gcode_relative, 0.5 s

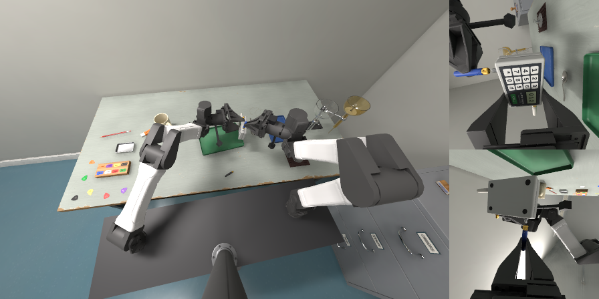R 410 -183 219, 65 75 -8, -76 65 -3, 8. L 475 -180 147, 2 -99 -10, 9 10 -99, 65. Camera 19 -12 729, 49 -9 -87, -18 -98 0

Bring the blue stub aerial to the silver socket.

T1 G91 G1 X-0.5 Y-0.3 Z-2.6 A0.0 B-0.3 C-0.2 S0.0
T2 G91 G1 X0.0 Y0.0 Z0.0 A0.0 B0.0 C0.0 S54.5
